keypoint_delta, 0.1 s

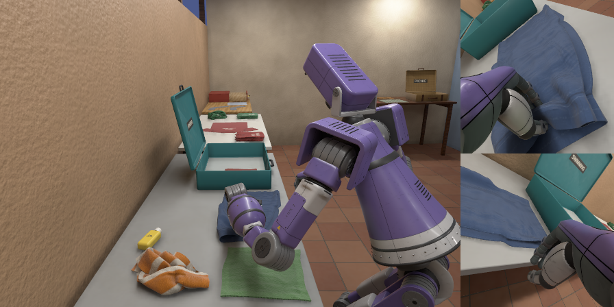R 315 609 1417, -13 98 12, -74 -18 65, 12, tips 15 34 124, 21 60 125, 4 61 125, -12 61 122. L 28 665 1185, 0 100 -4, -3 -4 -100, 20, tips 15 -28 124, 21 -63 125, 4 -63 125, -13 -64 122. Base. Camera 683, -1 28 96, 100 2 0

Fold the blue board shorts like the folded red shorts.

R500500500503501497497500503t500500500i500500500m500500500r500500500 L500500502500499485500501507t500504500i500491501m500490501r500495500 B500500500
